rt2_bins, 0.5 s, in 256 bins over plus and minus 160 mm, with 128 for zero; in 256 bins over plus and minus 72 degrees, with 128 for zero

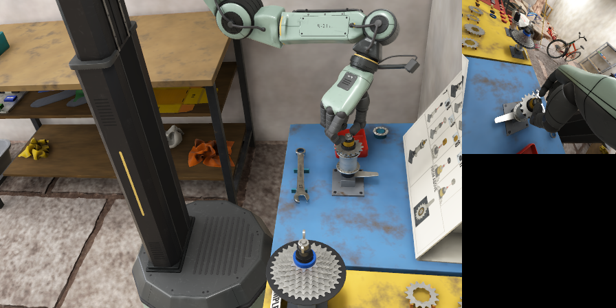R 538 -259 965, -3 -3 -100, -70 -71 4, 10, tips 22 35 129, 23 77 131, 8 52 89, -13 48 79. Base. Camera 491 -1179 1679, -20 76 -62, 98 14 -14

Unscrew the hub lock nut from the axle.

0 128 128 128 128 128 131 242 128 126 128 128 122 128 128 128 128 128 128 128 128 128 128
